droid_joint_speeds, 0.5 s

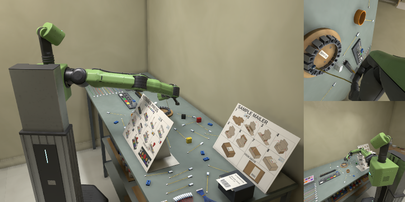R joints -32 86 50 66 -19, 426 -651 137, 92 -18 -36, 7 96 -28, 0, tips 17 39 106, 19 51 108, 7 43 71, -10 40 63. Torso joints 657. Base. Camera -1393 -702 913, 91 8 -41, 8 -100 -1

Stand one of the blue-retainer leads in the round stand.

[0.01, -0.04, -0.02, 0.03, -0.01, 1.00, 0.000, 0.000, 0.000, 0.000, 0.000, 0.000, 0.000, 0.000, 0.000, 0.000, 0.000, 0.000, 0.009, 0.000, 0.000, 0.000]
